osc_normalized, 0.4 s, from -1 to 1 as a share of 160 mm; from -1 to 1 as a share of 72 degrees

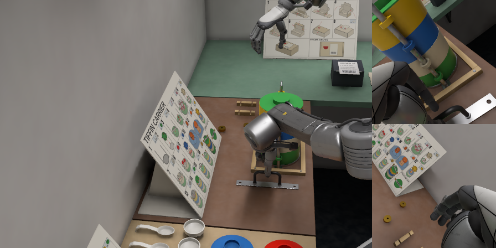R 607 -286 264, 0 0 -100, 90 43 0, 71, tips 12 8 134, 25 95 135, 7 95 135, -11 95 131. L 584 166 60, 0 0 -100, 0 100 0, 6, tips 16 -35 134, 17 -68 135, 7 -48 81, -11 -43 72. Base. Camera 539 1319 950, 21 -82 -53, -98 -20 -7

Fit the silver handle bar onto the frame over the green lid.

[0.000, 0.000, 0.000, 0.000, 0.000, 0.000, -0.37, 0.000, 0.000, 0.000, 0.000, 0.000, 0.000, 0.000, 0.000, 0.000, 0.000, 0.000, 0.000, 0.001, 0.001, -0.051, 0.000, 0.000, 0.000, 1.00, 0.005, -0.029, 0.000, 0.007, 0.036, 0.001, 0.000, 0.000, 0.000, 0.000, 0.000, 0.000, 0.000, 0.000, 0.000]
